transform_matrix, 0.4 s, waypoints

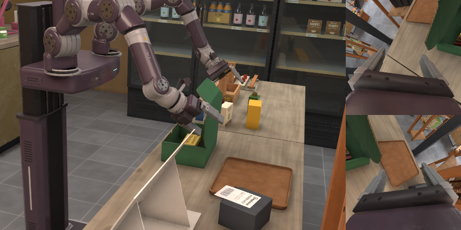R 619 -251 1035, 68 45 -58, 72 -30 62, 94. L 615 232 1039, 69 -44 -58, -72 -30 -63, 94. Base. Camera 846 -1540 1510, -25 91 -32, 96 28 6
right matrix: -0.107 0.723 0.683 0.619 0.841 -0.301 0.450 -0.251 0.531 0.622 -0.576 1.035; gripper: 0.094
left matrix: -0.098 -0.717 0.690 0.615 -0.847 -0.304 -0.436 0.232 0.523 -0.627 -0.578 1.039; gripper: 0.094
base: 0.000 0.000 0.000

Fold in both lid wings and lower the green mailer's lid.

right matrix: -0.118 0.728 0.676 0.647 0.839 -0.292 0.460 -0.225 0.532 0.621 -0.576 1.015
left matrix: -0.093 -0.713 0.695 0.639 -0.847 -0.310 -0.432 0.206 0.524 -0.629 -0.575 1.015
